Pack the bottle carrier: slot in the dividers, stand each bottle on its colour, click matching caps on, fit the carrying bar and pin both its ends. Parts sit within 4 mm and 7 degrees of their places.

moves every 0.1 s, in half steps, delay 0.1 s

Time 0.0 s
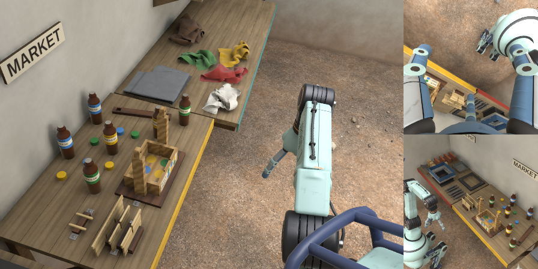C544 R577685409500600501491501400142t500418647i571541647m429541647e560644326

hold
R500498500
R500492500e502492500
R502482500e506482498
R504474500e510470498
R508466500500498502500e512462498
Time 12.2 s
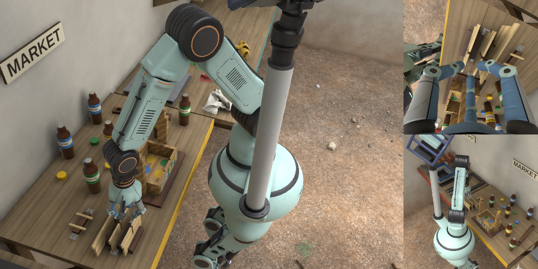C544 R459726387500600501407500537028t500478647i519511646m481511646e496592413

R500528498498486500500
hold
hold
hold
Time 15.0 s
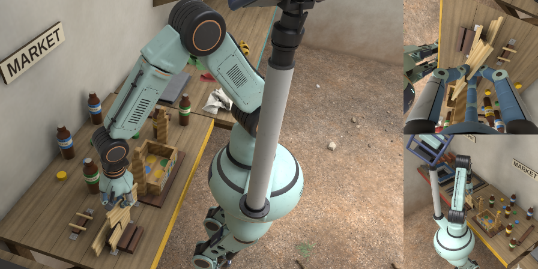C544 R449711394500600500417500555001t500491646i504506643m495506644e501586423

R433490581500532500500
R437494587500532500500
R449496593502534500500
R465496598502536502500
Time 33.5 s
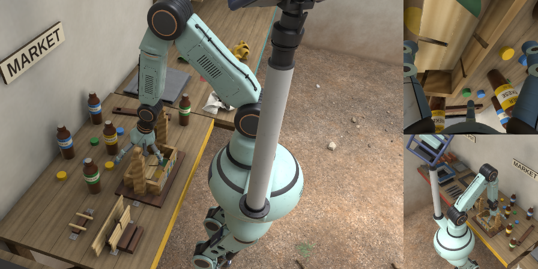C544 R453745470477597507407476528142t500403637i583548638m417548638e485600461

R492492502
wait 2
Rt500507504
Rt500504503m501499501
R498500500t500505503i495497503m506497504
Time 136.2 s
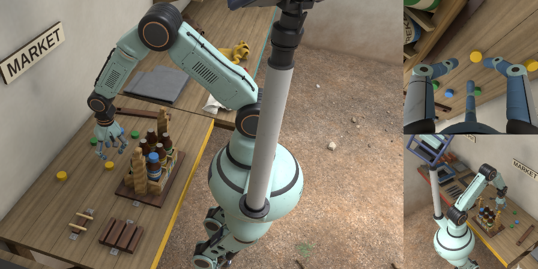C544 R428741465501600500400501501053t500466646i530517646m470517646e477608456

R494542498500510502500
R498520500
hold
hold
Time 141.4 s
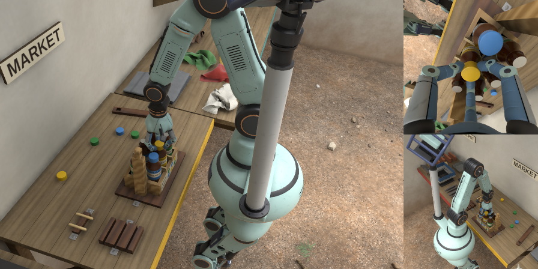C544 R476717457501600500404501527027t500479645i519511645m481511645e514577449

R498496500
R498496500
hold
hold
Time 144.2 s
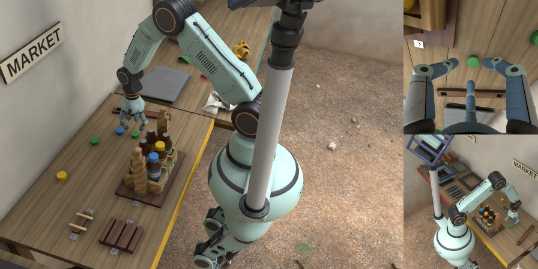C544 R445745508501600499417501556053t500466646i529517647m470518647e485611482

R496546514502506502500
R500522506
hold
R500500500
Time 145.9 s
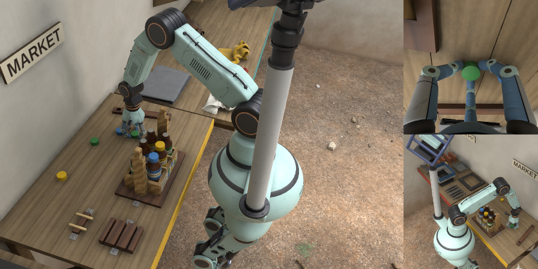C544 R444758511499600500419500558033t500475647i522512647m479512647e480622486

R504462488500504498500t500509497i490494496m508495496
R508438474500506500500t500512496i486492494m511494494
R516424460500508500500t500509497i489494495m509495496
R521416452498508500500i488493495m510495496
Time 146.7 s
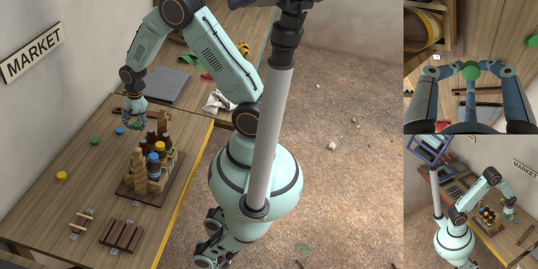C544 R450730495500600500424500565030t500477646i521512647m481511646e492598472

R529418444498508500500
R535420444500510498500
R541424440500512498500
R551434441498512498500
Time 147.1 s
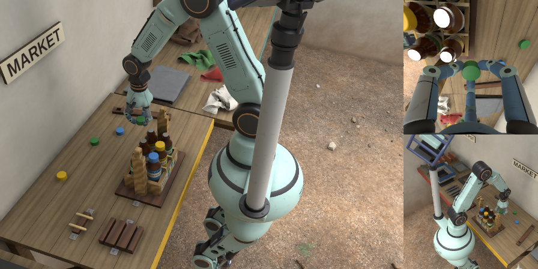C544 R457711483500600501429499571030t500477647i521512647m481511646e505583461

R561444445498514498500
R570460457498516500500
R572482475500516500500
R564512493500514498500
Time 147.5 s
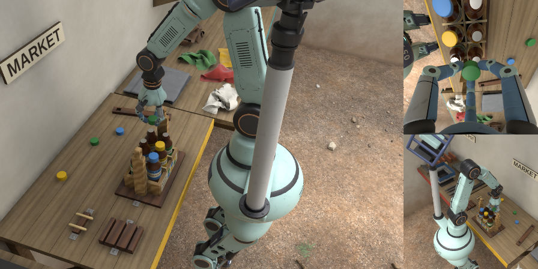C544 R473701471499600500439499579030t500477647i521512647m481511646e526573450

R550538505498510498500
R528546508498506498500
R512542504
R504526500
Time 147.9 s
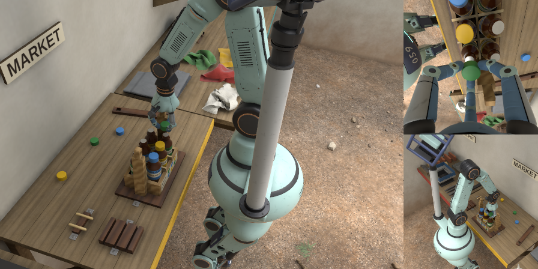C544 R481709472500600499443501582030t500477647i521512647m481511646e525573452

hold
R500500500
Rt500511495m512492494
R500502500t500514494i482488490m516490492
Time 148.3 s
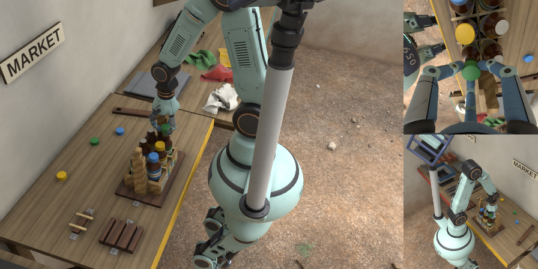C544 R481711472500600499443501582030t500477647i521512647m481511646e522574453

R500510498502500502500t500524487i471482480m527484482
R500520496t500530482i463478471m534480473
R500524498500500502500i463478471m534480473
R500524500
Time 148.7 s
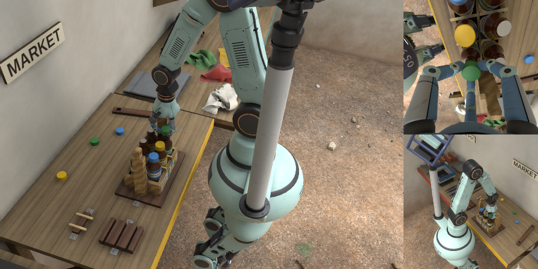C544 R481714471499600500443499582028t500479646i521510646m483511645e519576454

R502526500m532478475
R500526500
R500526500
R500524500
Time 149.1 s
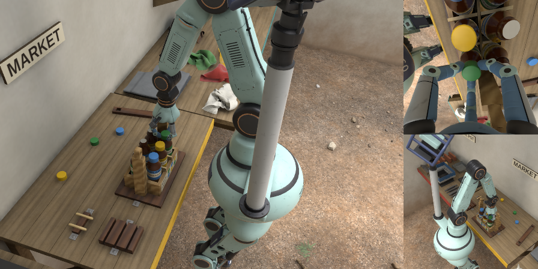C544 R481720472499600500443499582028t500479645i520510646m483511645e514578457

R500524500i463480472m534479473
R500524500
R500516500
R500504500
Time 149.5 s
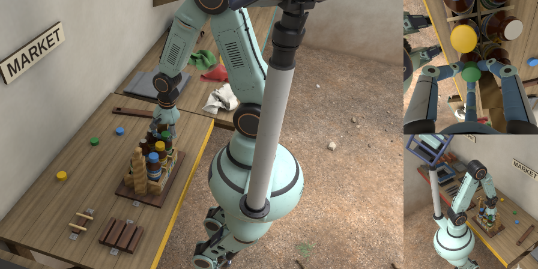C544 R481720471498600500443499582027t500479645i520510645m483511645e513578457

R500488500
R498474500
R500474500
hold
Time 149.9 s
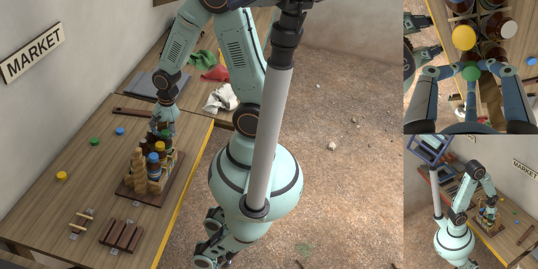C544 R481716471499600500443499582028t500479645i521510646m483512645e517576455

R500496500
hold
hold
R500514500t500521490i471486483m525484484
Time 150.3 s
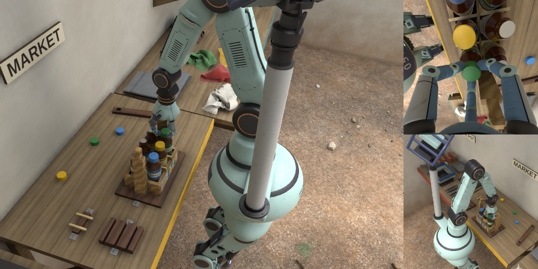C544 R481716471499600500443499582028t500479645i521510646m483512645e517576455

R500526500t500506498i491495497m508495497
R500520500t500499500i501500500m499500500
R500502500t500497500i502501500m497502500
R502480500t500495500i504503500m495503500
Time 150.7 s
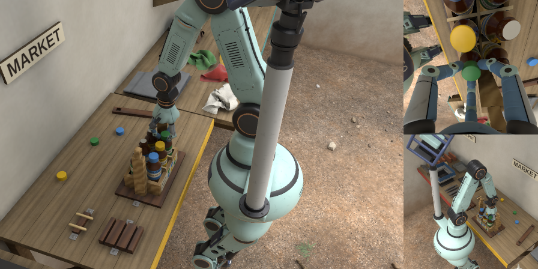C544 R481719471499600500443499582033t500476646i523511647m481513646e514578456

R500460498t500499500i500501500m497501500
R496446484t500492500i506505500m492504500
R488446470
R470456466500498500500i505504500m493503501
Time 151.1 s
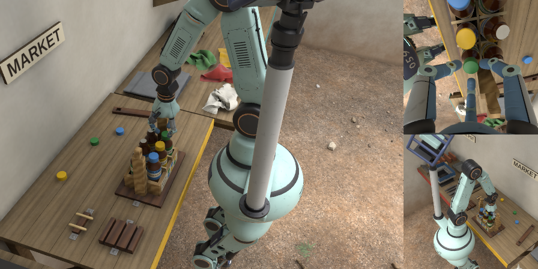C544 R480710469499600500443499582042t500471646i526513647m476515646e521575453

R452470471500496500500t500497501i503503500
R428486487500492498500
R410502503498488498500m499500500
R406520519498486500500
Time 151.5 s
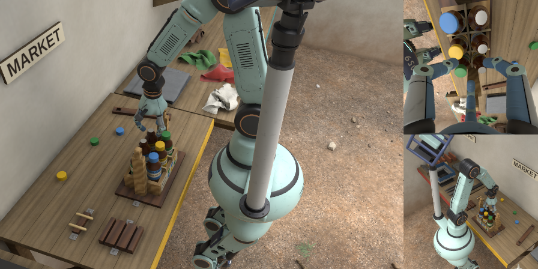C544 R465705465500600500438500578053t500466647i530517647m471517647e518576450

R410534527500486502500
R414544533500484502500
R420550537500484500500
R424554539500484500500
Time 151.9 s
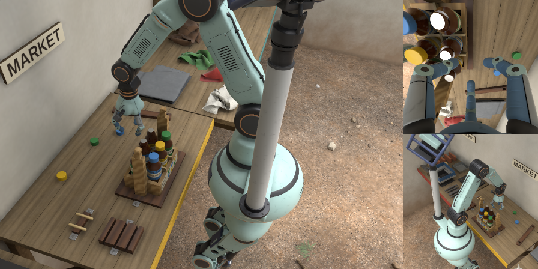C544 R448712471500600500430500572053t500466647i530517647m471517647e504583455

R426556541500484502500
R426558541502484502500
R428560541502484502500
R430560541500484502500
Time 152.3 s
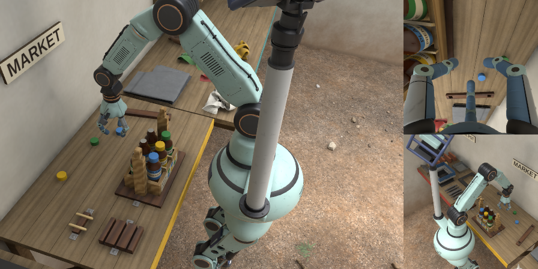C544 R431725480500600500422500563053t500466647i530517647m470517647e488596461

R430560543500484502500
R430562543500484502500
R430562541500484502500
R434562539502484502500
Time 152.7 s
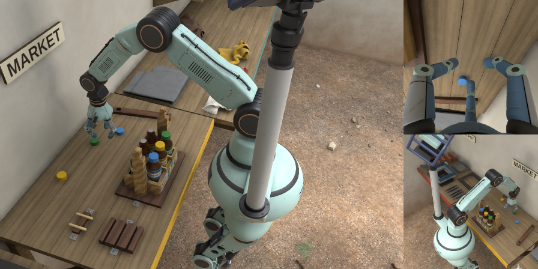C544 R414739490501600499414501551053t500466647i530517647m470517647e474619469

R440560537502486502500
R456550528500488502500
R472538518500492502500
R488520508
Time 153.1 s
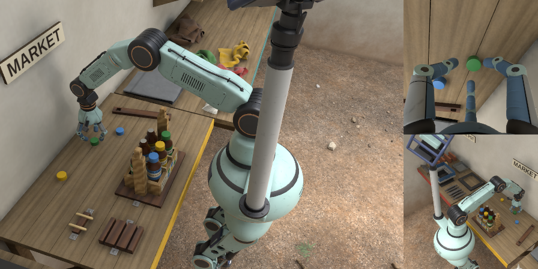C544 R404750496500600499410501544053t500466647i530517647m470517647e468635472

R496506502
hold
hold
R502516504500498500500
R502532506t500506500i496498500m504497500
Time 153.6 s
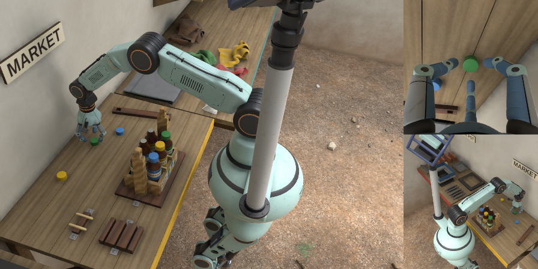C544 R403751497500600500410500543053t500466647i530517647m470517647e467637473

R502536504
R500528500t500506500i496498500m504497500
R500518498t500506500i496498500m504498500
R500506500t500506500i496498500m504498500
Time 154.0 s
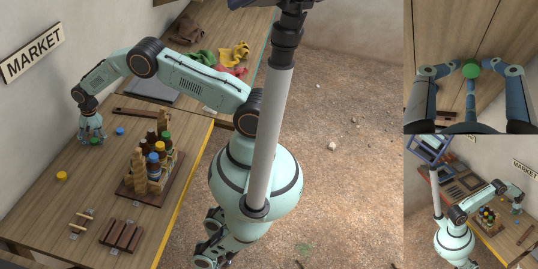C544 R404758497500600500410500543043t500472647i526515646m474515646e466641473

Rt500506500i496498500m504498500
Rt500506500i496498500m504498500
Rt500506500i496498500m504498500
R500500498t500501500i500499500m504498500
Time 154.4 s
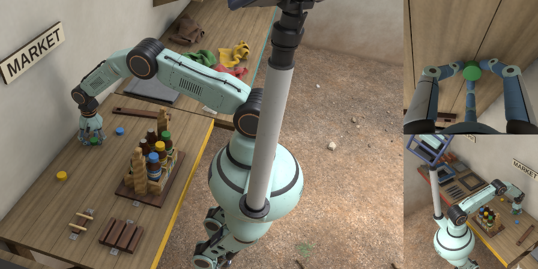C544 R404758497500600500410500543033t500478647i523514647m478512647e466641473

R504486496502498500500m504498500
R510470492502496500500t500504498i496497498m503498498
R522452478500494500500t500510496i489494496m507496496
R536442464498490500500t500511496i488494496m508495496
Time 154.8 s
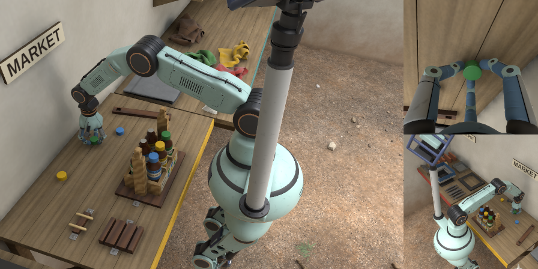C544 R405754496500600501409500541031t500479647i523513647m480512647e468634471

R548434455500486500500i488493495m509494496
R555432451500486500500t500510496i488492495m511493496
R557432449500486500500t500511495i486491493m512492494
R557432449498486498500t500512495i486490493m513492494
